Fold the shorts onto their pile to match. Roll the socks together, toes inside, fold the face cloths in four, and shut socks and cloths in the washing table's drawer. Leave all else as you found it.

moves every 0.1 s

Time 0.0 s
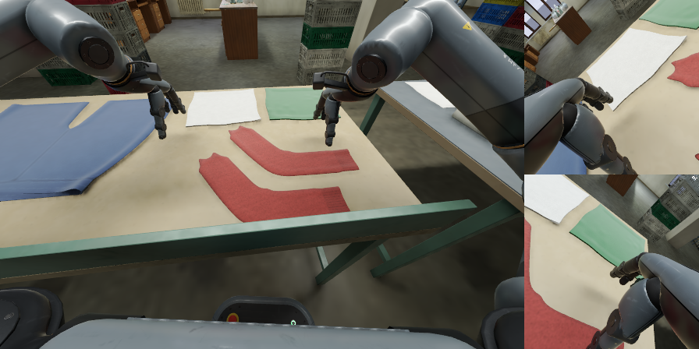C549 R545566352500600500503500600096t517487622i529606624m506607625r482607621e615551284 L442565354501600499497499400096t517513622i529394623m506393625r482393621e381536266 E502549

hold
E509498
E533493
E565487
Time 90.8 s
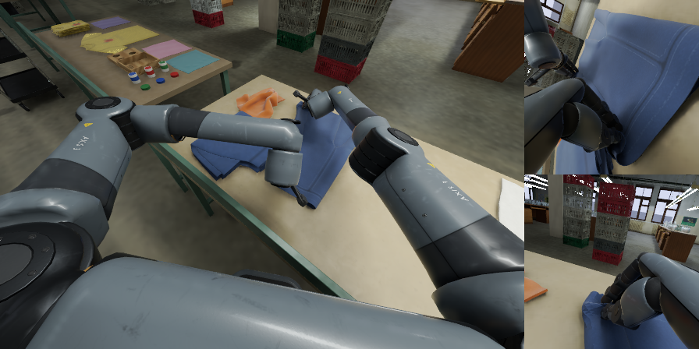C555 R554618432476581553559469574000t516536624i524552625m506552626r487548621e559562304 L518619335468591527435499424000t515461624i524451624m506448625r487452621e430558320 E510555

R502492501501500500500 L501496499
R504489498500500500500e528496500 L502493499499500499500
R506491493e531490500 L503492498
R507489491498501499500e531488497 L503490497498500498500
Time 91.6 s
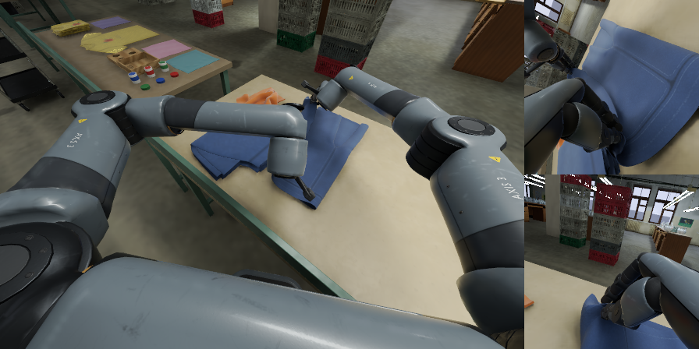C555 R560606426479583552560469574000t516536624i524552625m506552626r487548621e581555302 L521611332472593523435499424000t515461624i524451624m506448625r487452621e430555321 E510555

R513484489 L507489494497500497500
R513484489498500500500 L507489493497501497500
R514485488498501499500 L508489493497501497500
R515486487498501499500 L509490492497501498500
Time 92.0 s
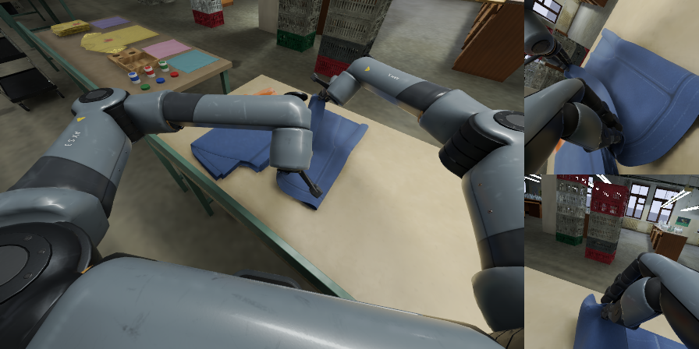C555 R566600421480584551561470573000t516536624i524552625m506552626r487548621e591550298 L525606329477595519434499425000t515461624i524451624m506448625r487452621e431554321 E510555

R515487487498501499500 L510491492497501498500
R516487487 L511491492498501497500
R516489487499501500500 L511492491498501497500
R516490488498501500500 L511493491497502497500
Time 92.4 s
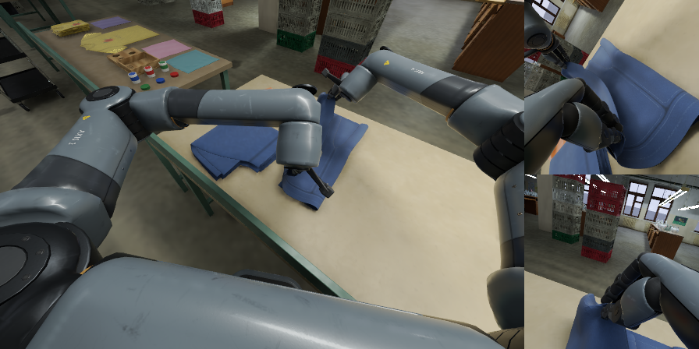C555 R573595416481585550562471573000t516536624i524552625m506552626r487548621e599546293 L529603326480597516433499426000t515461624i524451624m506448625r487452621e434554322 E510555

R515491488498501499500 L510494492
R514492488499501499500 L510494492498501498500
R512494490499501500500 L509495492498501498500e506505501
R507496495
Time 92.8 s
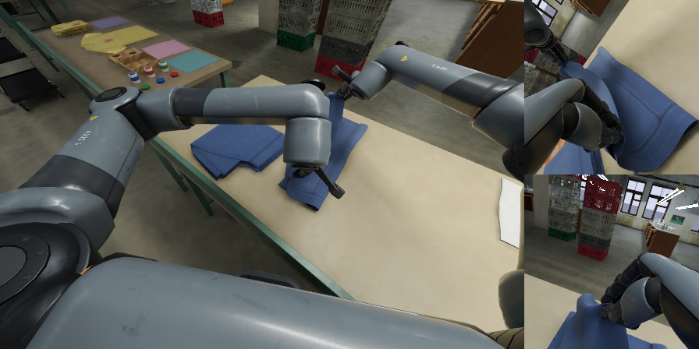C555 R579592411483586548563472573000t516536624i524552625m506552626r487548621e605543289 L533600323483598513432498427000t515461624i524451624m506448625r487452621e437554322 E510555

L501500499
hold
hold
hold
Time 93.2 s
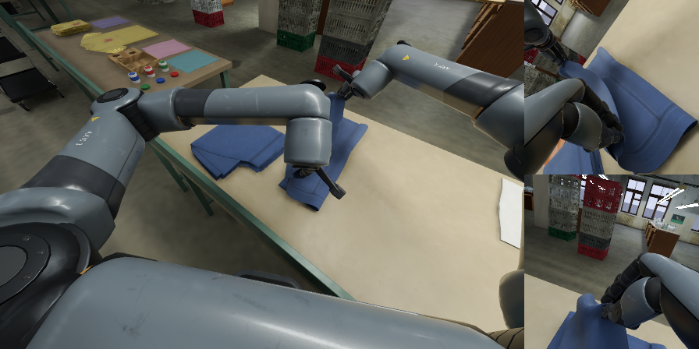C555 R579592411483586548563472573000t516536624i524552625m506552626r487548621e605543289 L534601322484598513431498427000t515461624i524451624m506448625r487452621e438555322 E510555

hold
hold
hold
hold
R500500499
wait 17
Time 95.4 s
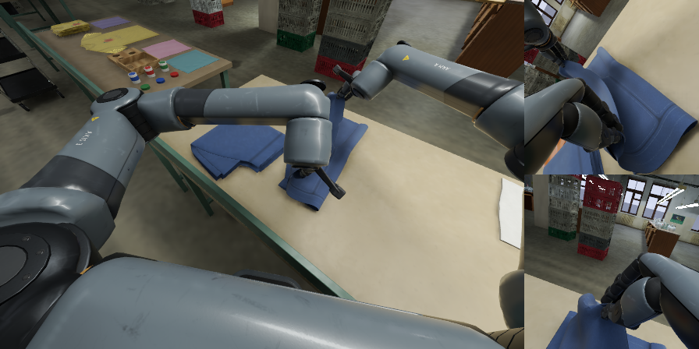C555 R579592411483586548563472573000t516536624i524552625m506552626r487548621e605543289 L534601322484598513431498427000t515461624i524451624m506448625r487452621e438555322 E510555

R507494495 L504496496499501499500
R513489490499500500500 L508492493499502499500
R517486486498501500500 L510490491499502499500
R518487485 L511490491498502499500
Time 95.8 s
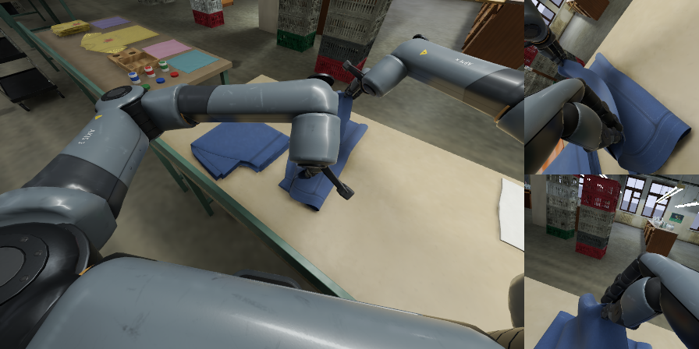C555 R585587406483587547564473572000t516536624i524552625m506552626r487548621e609540285 L537597320485598512430498429000t515461624i524451624m506448625r487452621e440554323 E510555

R518487486498501500500 L511490491498503499500
R518487486 L511490491498503499500
R519486484498500500500 L512491490498502498500
R521487483498500500500 L512492489498502498500
